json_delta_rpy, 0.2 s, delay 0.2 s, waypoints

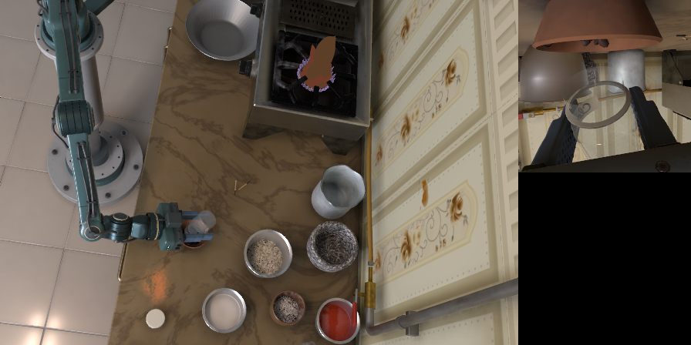R 614 -192 73, 70 67 -26, -71 68 -17, 47. Camera 757 -597 1429, -8 41 -91, 80 57 18

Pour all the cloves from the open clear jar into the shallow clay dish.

{"arm": {"position": {"x": -0.4, "y": -0.6, "z": 4.2}, "rotation": {"roll": 0.8, "pitch": -0.4, "yaw": 0.0}, "grip": 0.41}}
